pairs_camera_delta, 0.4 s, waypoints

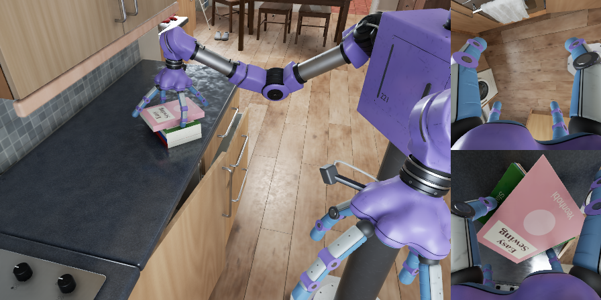R -202 -143 1302, -11 84 53, 53 50 -69, 157, tips 0 -88 179, 145 0 158, 0 88 179, -145 0 157. L 204 201 517, -27 87 42, -36 -49 79, 195, tips 0 110 179, 110 0 179, 0 -110 179, -110 0 179. Camera 740, 0 -81 -59

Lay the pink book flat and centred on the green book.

R: position x=+0 y=-2 z=-2 rotation rx=+0.1 ry=+0.0 rz=+0.0 grip=+1 thumb thumb_x=+0 thumb_y=+0 thumb_z=+0 index index_x=+1 index_y=+0 index_z=-1 middle middle_x=+0 middle_y=+0 middle_z=+1 ring ring_x=+1 ring_y=+0 ring_z=+1 | L: position x=+0 y=+0 z=+0
